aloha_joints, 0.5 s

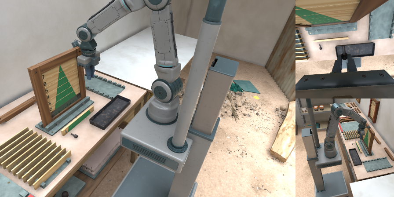R joints 9 10 20 121 -5 51 15, 444 64 259, 0 -1 -100, -2 -100 1, 15. Torso joints 536. Base. Camera -167 770 827, 30 -74 -60, -89 -45 10
[0.156, 0.167, 0.353, 2.104, -0.080, 0.888, 0.259, 0.14, 0.536, 0.000, 0.000, 0.000]

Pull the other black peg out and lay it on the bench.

[-0.050, 0.350, 0.348, 2.219, -0.210, 0.605, 0.567, 0.00, 0.536, 0.000, 0.000, 0.000]
